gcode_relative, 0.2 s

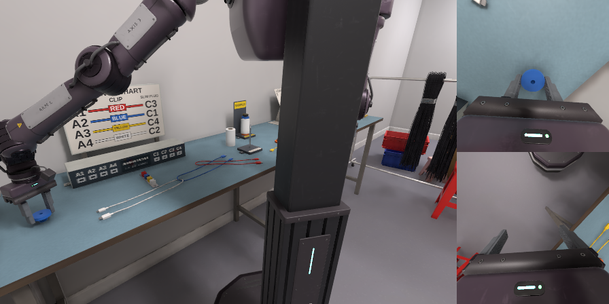R 349 -422 895, 0 0 -100, 42 91 0, 110. L 134 727 807, 0 0 -100, -86 51 0, 46. Base. Camera -533 278 1230, 91 -18 -37, -20 -98 -1

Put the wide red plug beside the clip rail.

T2 G91 G1 X0.3 Y-0.2 Z-2.7 A0.0 B0.0 C0.0 S39.6
